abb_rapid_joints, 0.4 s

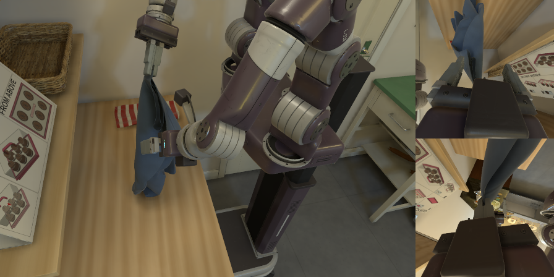R joints -5 -16 23 119 59 45 40, 377 -23 1360, 30 64 -71, -89 -8 -45, 4. L joints 25 -1 21 127 62 53 19, 370 163 1276, 32 -62 -71, 94 15 30, 90. Torso joints 922. Base. Camera 419 595 1755, -23 -66 -72, -97 25 7
T_ROB_R: MoveAbsJ [-5.1,-15.7,23.3,118.7,59.5,45.2,40.1], vmax, fine, tool0;
T_ROB_R: g_MoveTo 3.7;
T_ROB_L: MoveAbsJ [25.4,-1.0,20.6,126.8,62.1,52.7,19.3], vmax, fine, tool0;
T_ROB_L: g_MoveTo 89.9;
Set_torso [921.6];
Set_base [0.0,0.0,0.0];

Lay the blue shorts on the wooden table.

T_ROB_R: MoveAbsJ [-9.5,-16.6,21.1,119.4,50.7,37.8,44.8], vmax, fine, tool0;
T_ROB_R: g_MoveTo 0.0;
T_ROB_L: MoveAbsJ [25.0,-2.1,22.9,130.3,68.5,52.6,20.3], vmax, fine, tool0;
